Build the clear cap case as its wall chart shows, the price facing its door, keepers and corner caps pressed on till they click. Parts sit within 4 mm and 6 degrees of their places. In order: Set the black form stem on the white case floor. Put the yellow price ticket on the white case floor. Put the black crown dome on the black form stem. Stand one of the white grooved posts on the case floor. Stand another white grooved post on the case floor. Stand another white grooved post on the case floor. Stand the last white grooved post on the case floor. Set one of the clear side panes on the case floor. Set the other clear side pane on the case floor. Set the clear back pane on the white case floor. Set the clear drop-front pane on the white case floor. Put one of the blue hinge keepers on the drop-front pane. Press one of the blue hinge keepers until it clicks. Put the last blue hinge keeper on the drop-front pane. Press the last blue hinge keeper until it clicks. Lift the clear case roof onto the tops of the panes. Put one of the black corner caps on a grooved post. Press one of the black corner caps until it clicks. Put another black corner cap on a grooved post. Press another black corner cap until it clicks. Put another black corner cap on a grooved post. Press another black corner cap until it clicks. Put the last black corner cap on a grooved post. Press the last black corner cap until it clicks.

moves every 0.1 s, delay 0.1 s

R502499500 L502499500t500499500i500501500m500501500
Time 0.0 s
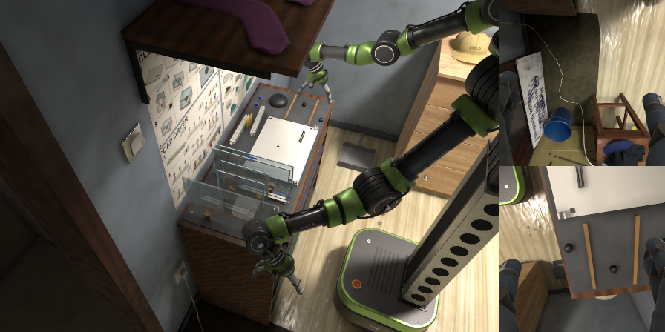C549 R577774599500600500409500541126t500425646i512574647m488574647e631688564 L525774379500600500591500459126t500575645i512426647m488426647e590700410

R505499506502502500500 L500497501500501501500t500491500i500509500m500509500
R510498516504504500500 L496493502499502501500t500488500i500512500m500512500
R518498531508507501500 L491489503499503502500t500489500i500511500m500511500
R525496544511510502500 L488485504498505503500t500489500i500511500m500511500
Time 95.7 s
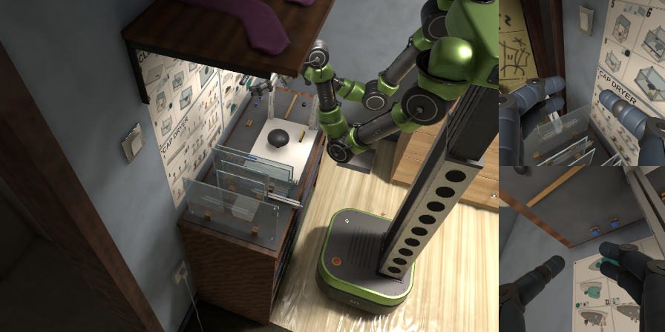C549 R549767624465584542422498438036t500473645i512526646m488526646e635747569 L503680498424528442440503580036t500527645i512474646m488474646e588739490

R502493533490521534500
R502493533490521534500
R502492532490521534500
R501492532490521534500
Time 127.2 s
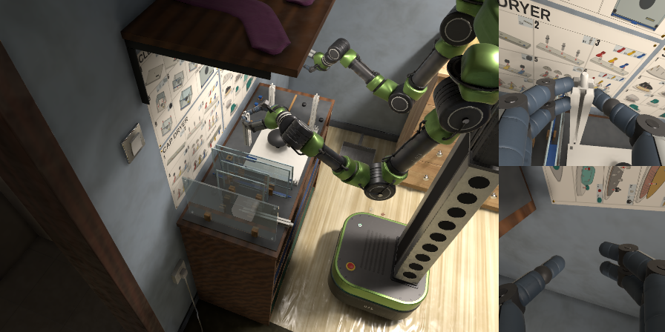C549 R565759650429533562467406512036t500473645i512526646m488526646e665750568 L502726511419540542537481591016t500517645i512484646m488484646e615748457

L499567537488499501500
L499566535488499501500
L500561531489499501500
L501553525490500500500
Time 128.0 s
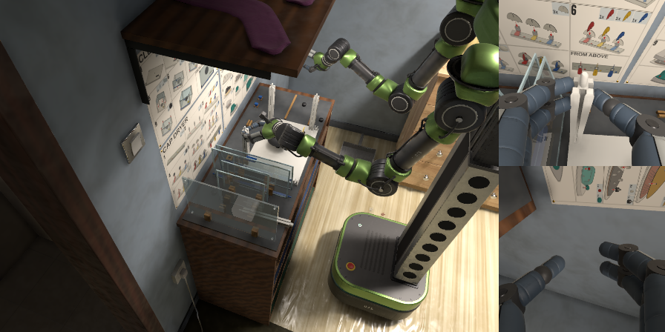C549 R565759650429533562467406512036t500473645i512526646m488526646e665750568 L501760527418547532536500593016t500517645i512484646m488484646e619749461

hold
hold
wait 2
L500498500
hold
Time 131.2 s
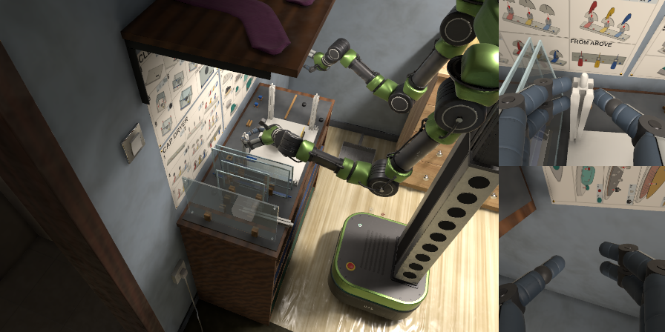C549 R565759650429533562467406512036t500473645i512526646m488526646e665750568 L500768528418547532536500593022t500520646i512481646m488481646e620749461

Li500494500
L501499499
hold
L502498499
L507496497
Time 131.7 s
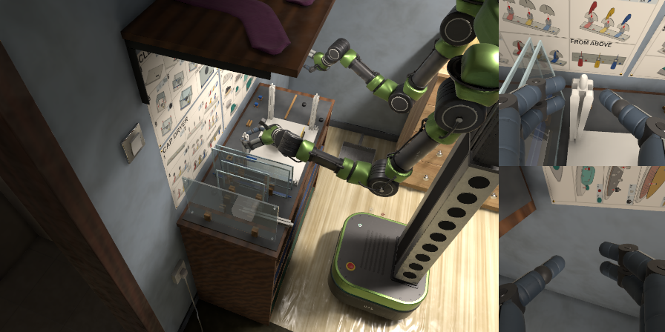C549 R565759650429533562467406512036t500473645i512526646m488526646e665750568 L500768527418547532536500593036t500527646i512474646m488474646e620749461

L514492494
L521488491
L526485489
L526485489
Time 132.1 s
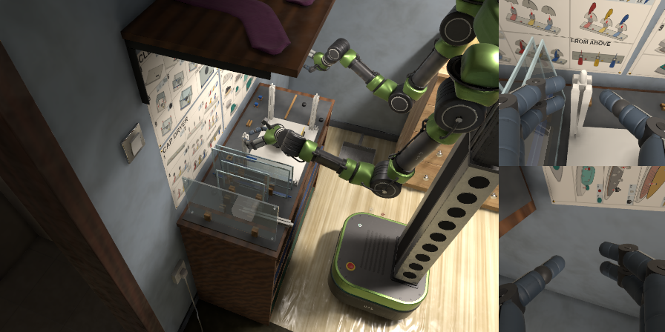C549 R565759650429533562467406512036t500473645i512526646m488526646e665750568 L505765526418547532536500593036t500527646i512474646m488474646e625751459

L522487491
L514492494
hold
hold
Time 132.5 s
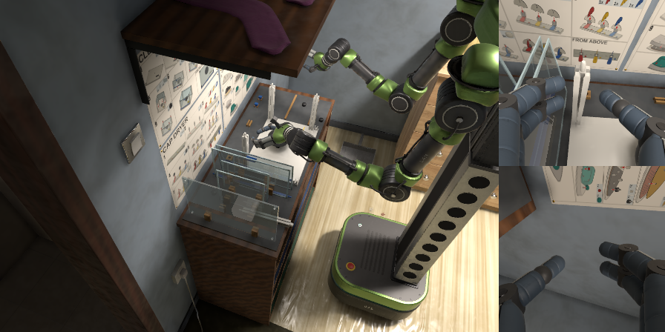C549 R565759650429533562467406512036t500473645i512526646m488526646e665750568 L511761523418547532536500593036t500527646i512474646m488474646e629751457

hold
hold
hold
R496499488493502504500t500501500i500499500m500499500 L512504500498501499500
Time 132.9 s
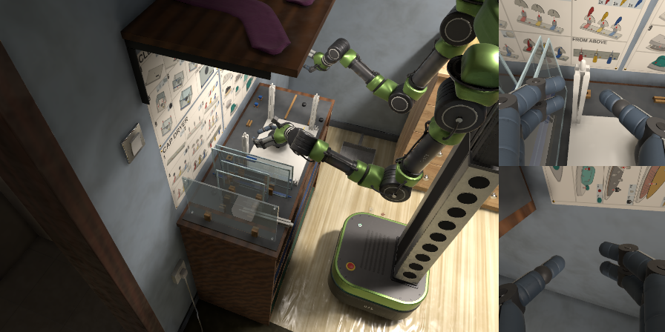C549 R565759650429533562467406512036t500473645i512526646m488526646e664750568 L512761523418547532536500593036t500527646i512474646m488474646e630752457

R489498476485504508500t500507498i500494499m500495499 L525510500495503498500
R482498462477506513500t500502500i500499500m500499500 L542519499491504497500
R478496454471508516500t500508498i500494499m500494499 L554526496488505495500
R475497448467508517500t500499502i500499501m500499501 L562533493487506494500
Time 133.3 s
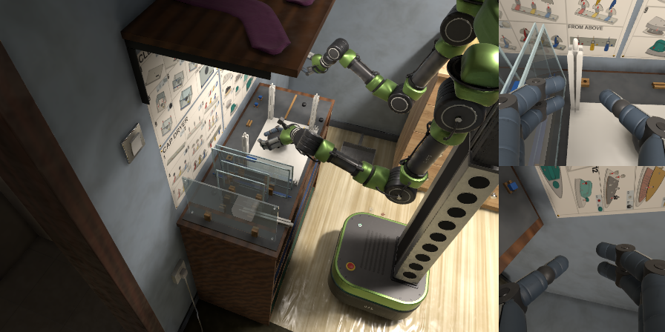C549 R560759640429538559480408534029t500477644i512523646m488524646e664750567 L523767523421553531540506591036t500527646i512474646m488474646e637752454

R475496447465508517500t500504499i500496499m500497499 L564538489487507493500
R474496446464508516500t500497502i500501501m500501501 L563542485487508493500
R475495447464508516500t500498500 L560545481487508492500
R475495447464508515500t500497501m500501501 L556547476486508491500
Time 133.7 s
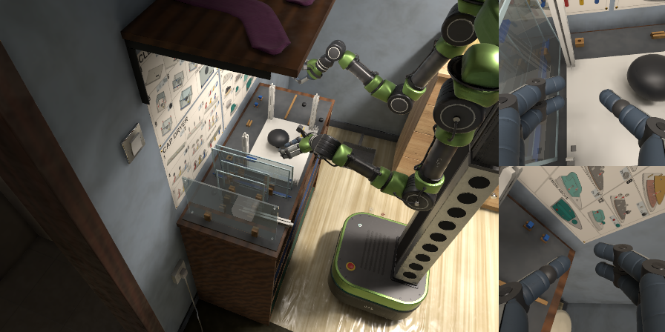C549 R552758624427546551498425566026t500478645i512521646m488522646e662750566 L542779520427562529547515587036t500527646i512474646m488474646e648753449

R476495448465508514500 L553548472486508490500
R479496455469506512500 L550550468485509490500
R484496464475505509500 L547551465484509489500
R491497478484503506500 L544553463484509489500
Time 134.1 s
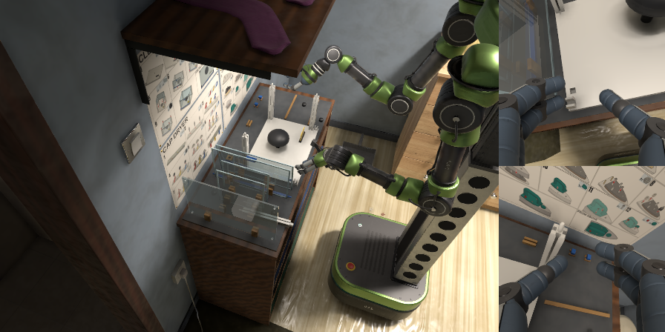C549 R544757607424552539515456589029t500476646i512522647m488523647e662750565 L560796511437574524557523578036t500527646i512474646m488474646e659751442

R496498489 L540554462484509488500
L537556462484509488500
L533558462484509488500
L530561463484509488500
